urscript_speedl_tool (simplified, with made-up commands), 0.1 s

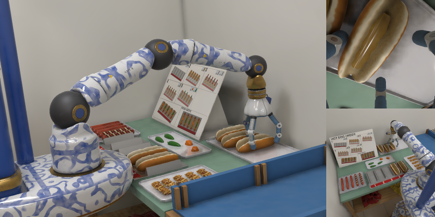R 273 572 1712, 1 100 -1, 47 -1 -88, 93, tips 0 -55 147, 47 27 147, -47 27 147. Base. Camera 609, -2 24 97, 100 9 0

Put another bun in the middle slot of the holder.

speedl(in_tool([0.001, 0.000, 0.023, 0.00, 0.00, 0.00]), a=5)
rq_move(87)
set_thumb([0.000, 0.000, 0.000])
set_index([0.000, 0.000, 0.000])
set_middle([0.000, 0.000, 0.000])
set_base([0.000, 0.000, 0.00])
